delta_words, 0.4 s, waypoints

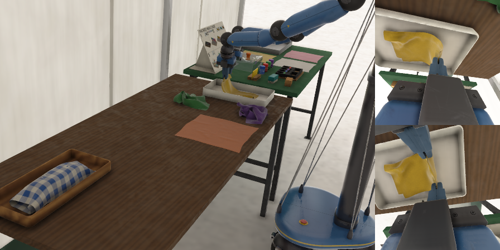R 291 711 2454, -14 96 -23, -91 -3 41, 3. L 264 712 2368, 8 96 25, -91 -3 41, 2. Base. Camera 1632, 3 40 92, 100 -7 0

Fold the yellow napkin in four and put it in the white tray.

R right 0 tipaway 0 open 2 L right 2 near 2 tipaway 0 close 2 B500500500
